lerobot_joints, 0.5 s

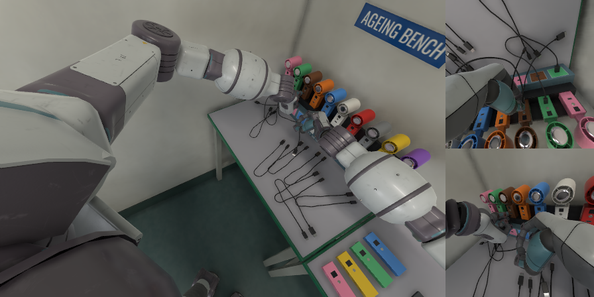R joints 59 30 -73 93 16 -41 107, 756 72 115, 17 68 -71, 97 -24 0, 0, tips 25 46 133, 32 61 135, 9 56 79. L joints 86 34 -105 79 42 -31 -111, 902 132 133, 96 -22 -17, 20 11 97, 0, tips 19 -45 155, 26 -65 155, 9 -56 79. Torso joints 555. Base. Camera 107 39 743, 48 31 -82, 54 -84 0
{"right_j1.pos": 58.7, "right_j2.pos": 30.3, "right_j3.pos": -73.0, "right_j4.pos": 92.7, "right_j5.pos": 16.2, "right_j6.pos": -40.8, "right_j7.pos": 107.4, "right_grip.pos": 0, "right_thumb_x.pos": 24.7, "right_thumb_y.pos": 46.3, "right_thumb_z.pos": 132.9, "right_index_x.pos": 32.2, "right_index_y.pos": 60.7, "right_index_z.pos": 134.7, "right_middle_x.pos": 8.5, "right_middle_y.pos": 56.2, "right_middle_z.pos": 78.6, "left_j1.pos": 85.9, "left_j2.pos": 33.8, "left_j3.pos": -105.1, "left_j4.pos": 79.3, "left_j5.pos": 42.4, "left_j6.pos": -31.5, "left_j7.pos": -111.2, "left_grip.pos": 0, "left_thumb_x.pos": 18.9, "left_thumb_y.pos": -45.0, "left_thumb_z.pos": 154.5, "left_index_x.pos": 26.0, "left_index_y.pos": -65.2, "left_index_z.pos": 155.4, "left_middle_x.pos": 8.9, "left_middle_y.pos": -55.8, "left_middle_z.pos": 78.6, "t1.pos": 554.5, "forward.pos": 0.0, "left.pos": 0.0, "turn_left.pos": 0.0}

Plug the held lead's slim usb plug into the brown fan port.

{"right_j1.pos": 58.7, "right_j2.pos": 30.3, "right_j3.pos": -73.0, "right_j4.pos": 92.7, "right_j5.pos": 16.2, "right_j6.pos": -40.8, "right_j7.pos": 107.4, "right_grip.pos": 0, "right_thumb_x.pos": 25.6, "right_thumb_y.pos": 55.6, "right_thumb_z.pos": 128.4, "right_index_x.pos": 29.6, "right_index_y.pos": 53.3, "right_index_z.pos": 129.1, "right_middle_x.pos": 8.6, "right_middle_y.pos": 56.2, "right_middle_z.pos": 78.6, "left_j1.pos": 86.0, "left_j2.pos": 33.4, "left_j3.pos": -105.2, "left_j4.pos": 78.5, "left_j5.pos": 42.9, "left_j6.pos": -31.2, "left_j7.pos": -111.6, "left_grip.pos": 0, "left_thumb_x.pos": 22.4, "left_thumb_y.pos": -59.0, "left_thumb_z.pos": 150.8, "left_index_x.pos": 27.3, "left_index_y.pos": -53.5, "left_index_z.pos": 151.3, "left_middle_x.pos": 8.9, "left_middle_y.pos": -55.8, "left_middle_z.pos": 78.5, "t1.pos": 554.6, "forward.pos": 0.0, "left.pos": 0.0, "turn_left.pos": 0.0}
